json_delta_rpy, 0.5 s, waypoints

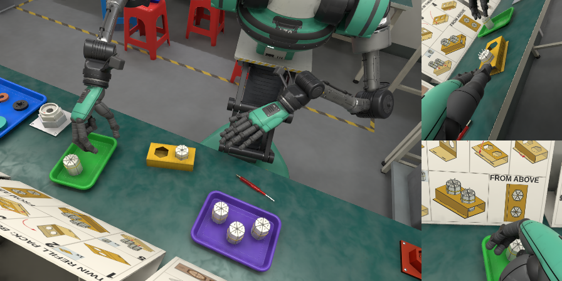R 575 -407 894, 24 45 -86, 87 -50 -2, 53, tips 14 13 124, 24 81 126, 6 81 125, -10 40 66, -21 39 59. L 413 -38 852, 10 -11 -99, -58 80 -15, 29, tips 55 -104 74, 26 -142 99, 4 -153 102, -17 -145 97, -39 -121 88. Base. Camera 994 -105 1470, -65 -5 -75, -20 97 11

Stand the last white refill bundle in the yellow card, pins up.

{"right": {"position": {"x": 21.8, "y": -61.4, "z": 2.4}, "rotation": {"roll": -1.1, "pitch": -0.9, "yaw": -1.3}, "grip": 0.56, "thumb": {"thumb_x": 0.1, "thumb_y": -0.4, "thumb_z": 0.8}, "middle": {"middle_x": 0.0, "middle_y": -0.2, "middle_z": 0.0}, "ring": {"ring_x": -0.1, "ring_y": -0.1, "ring_z": -0.5}, "little": {"little_x": 0.3, "little_y": 0.0, "little_z": 0.0}}, "left": {"position": {"x": 0.1, "y": 0.0, "z": -0.1}, "thumb": {"thumb_x": 0.1, "thumb_y": 0.1, "thumb_z": 0.0}, "index": {"index_x": 0.3, "index_y": -1.7, "index_z": -2.7}, "middle": {"middle_x": 0.0, "middle_y": -0.1, "middle_z": -0.2}, "ring": {"ring_x": 0.1, "ring_y": 0.0, "ring_z": 0.0}, "little": {"little_x": 0.0, "little_y": 0.9, "little_z": 0.9}}}
